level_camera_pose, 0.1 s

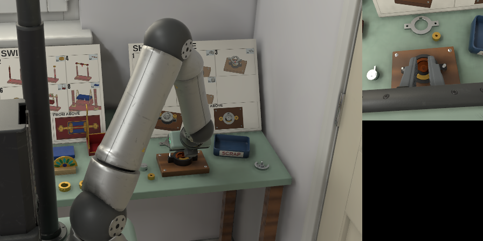R 44 930 1487, -15 70 70, 98 0 21, 18. Camera 995, 2 49 87, 100 -4 0
R511732622485570570598500521018

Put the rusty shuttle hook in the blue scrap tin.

R511735622485570570598500521018
